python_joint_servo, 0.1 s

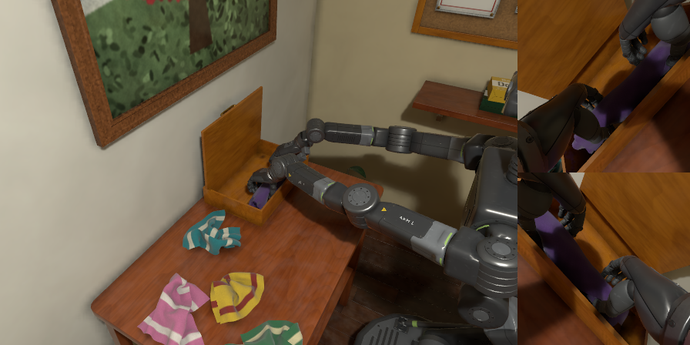R joints 73 24 -62 52 57 -55 10, 711 -200 54, 3 0 -100, 97 25 3, 45, tips 14 17 124, 21 77 125, 4 78 125, -12 77 122, -28 78 109. L joints 83 -16 -70 11 59 -46 10, 715 -49 53, 3 0 -100, -94 33 -3, 43, tips 15 -18 125, 21 -76 125, 4 -77 125, -12 -77 121, -27 -79 110. Torso joints 262. Camera 237 894 982, 37 -69 -62, -88 -47 0
right.servo_j([1.282, 0.418, -1.080, 0.906, 0.998, -0.958, 0.168])
right.gripper.move(0.045)
right.move_thumb(0.014, 0.017, 0.124)
right.move_index(0.021, 0.077, 0.125)
right.move_middle(0.004, 0.078, 0.125)
right.move_ring(-0.012, 0.077, 0.122)
right.move_little(-0.028, 0.078, 0.109)
left.servo_j([1.448, -0.277, -1.217, 0.185, 1.028, -0.794, 0.167])
left.gripper.move(0.043)
left.move_thumb(0.015, -0.018, 0.125)
left.move_index(0.021, -0.076, 0.125)
left.move_middle(0.004, -0.077, 0.125)
left.move_ring(-0.012, -0.077, 0.121)
left.move_little(-0.027, -0.079, 0.110)
torso.move(0.262)

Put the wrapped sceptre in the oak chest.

right.servo_j([1.281, 0.416, -1.081, 0.902, 0.995, -0.955, 0.166])
right.gripper.move(0.046)
right.move_thumb(0.015, 0.016, 0.124)
right.move_middle(0.004, 0.077, 0.125)
right.move_little(-0.027, 0.078, 0.109)
left.servo_j([1.454, -0.297, -1.214, 0.137, 1.047, -0.779, 0.135])
left.gripper.move(0.048)
left.move_thumb(0.014, -0.016, 0.124)
left.move_index(0.021, -0.077, 0.125)
left.move_middle(0.004, -0.080, 0.125)
left.move_little(-0.028, -0.078, 0.110)
